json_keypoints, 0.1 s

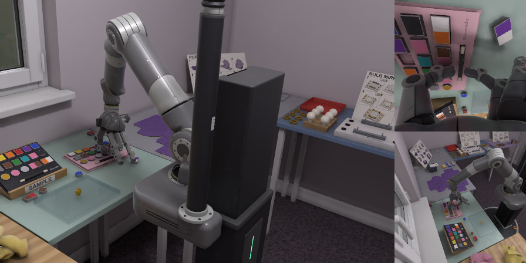R 561 -136 31, -6 18 -98, -99 10 7, 17, tips 0 -23 158, 30 119 162, 0 18 160, -30 114 166. Base. Camera -504 877 756, 50 -78 -39, -83 -56 7
{"arm": {"points": [567.9, -157.0, 149.4, 579.5, -137.8, 30.0, 542.7, -134.2, 32.8], "thumb": [0.0, -22.6, 158.3], "index": [30.3, 119.1, 161.9], "middle": [0.0, 17.9, 160.3], "ring": [-30.3, 113.9, 166.1]}, "base": [0.0, 0.0, 0.000]}

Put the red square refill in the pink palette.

{"arm": {"points": [602.1, -165.9, 158.5, 616.0, -151.5, 37.7, 568.4, -155.0, 41.4], "thumb": [0.0, -26.3, 158.4], "index": [30.3, 123.6, 157.8], "middle": [0.0, 24.3, 160.3], "ring": [-30.3, 117.9, 162.9]}, "base": [-0.1, 0.0, 0.000]}
